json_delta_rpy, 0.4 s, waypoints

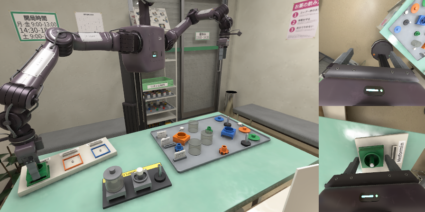R 56 -751 58, 0 0 -100, -93 37 0, 78. L 483 284 377, 0 0 -100, 0 -100 0, 110. Base. Camera 698 -882 452, -51 79 -35, 85 53 -5

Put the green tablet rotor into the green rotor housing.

{"right": {"position": {"x": 26.8, "y": 37.9, "z": 32.8}, "rotation": {"roll": 0.2, "pitch": -0.4, "yaw": 0.4}}, "left": {"position": {"x": -0.5, "y": 0.4, "z": 0.1}, "rotation": {"roll": -0.1, "pitch": -0.1, "yaw": 0.0}}, "base": {"forward": 0.0, "left": -0.2, "turn_left": 0.0}}
